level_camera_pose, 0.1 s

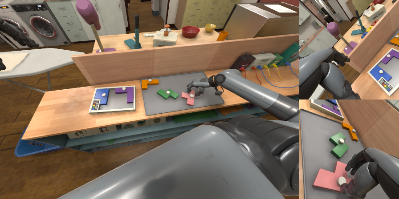R 294 533 411, 0 100 1, -80 -1 60, 32, tips 17 22 124, 26 71 125, 6 71 124, -13 40 66. L -412 177 291, 0 100 1, -10 1 -99, 96, tips 17 13 122, 29 -106 123, 6 -107 125, -18 -107 121. Camera 601, 0 83 56, 100 0 0
R574633353500600501420499560032t500500500i500500500m500500500r500500500 L397544323500600501490501401096t500500500i500500500m500500500r500500500

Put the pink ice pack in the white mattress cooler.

R574635353500600501420500560032m500499500
